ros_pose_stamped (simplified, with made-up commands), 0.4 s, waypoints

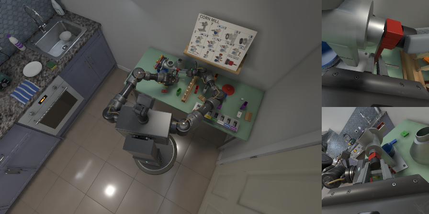R 664 -172 169, 13 95 -27, 83 -26 -50, 29. L 669 -139 90, 79 -25 -57, -30 -95 0, 9. Base. Camera -253 -219 1489, 37 11 -92, 19 -98 -5
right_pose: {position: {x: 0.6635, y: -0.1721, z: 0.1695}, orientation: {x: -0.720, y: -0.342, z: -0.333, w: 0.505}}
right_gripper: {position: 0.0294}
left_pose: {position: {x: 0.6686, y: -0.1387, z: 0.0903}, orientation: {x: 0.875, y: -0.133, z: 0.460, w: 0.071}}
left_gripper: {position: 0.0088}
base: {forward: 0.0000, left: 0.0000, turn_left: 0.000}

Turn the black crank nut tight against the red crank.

right_pose: {position: {x: 0.6641, y: -0.1717, z: 0.1693}, orientation: {x: -0.730, y: -0.300, z: -0.290, w: 0.541}}
right_gripper: {position: 0.0005}
left_pose: {position: {x: 0.6700, y: -0.1383, z: 0.0898}, orientation: {x: 0.871, y: -0.134, z: 0.467, w: 0.071}}
left_gripper: {position: 0.0059}
base: {forward: 0.0000, left: 0.0000, turn_left: 0.001}
